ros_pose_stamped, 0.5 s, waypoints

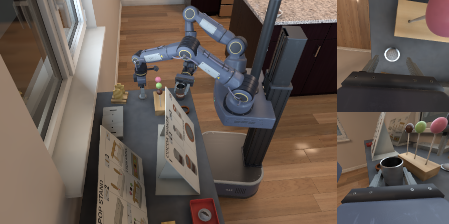R 381 25 53, 21 96 -16, 98 -22 0, 53. L 605 40 55, 0 0 -100, -22 98 0, 78. Base. Camera 344 1258 1058, 6 -72 -69, -100 -9 0
right_pose: {position: {x: 0.3807, y: 0.0245, z: 0.0528}, orientation: {x: -0.596, y: -0.477, z: -0.503, w: 0.405}}
right_gripper: {position: 0.0530}
left_pose: {position: {x: 0.6046, y: 0.0405, z: 0.0552}, orientation: {x: 0.109, y: -0.994, z: -0.001, w: 0.002}}
left_gripper: {position: 0.0784}
base: {forward: 0.0000, left: 0.0000, turn_left: 0.000}

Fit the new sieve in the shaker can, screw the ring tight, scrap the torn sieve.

right_pose: {position: {x: 0.3809, y: 0.0240, z: 0.0514}, orientation: {x: -0.599, y: -0.477, z: -0.502, w: 0.401}}
right_gripper: {position: 0.0430}
left_pose: {position: {x: 0.6060, y: 0.0389, z: 0.0208}, orientation: {x: 0.109, y: -0.994, z: -0.001, w: 0.002}}
left_gripper: {position: 0.0644}
base: {forward: 0.0000, left: 0.0000, turn_left: -0.001}
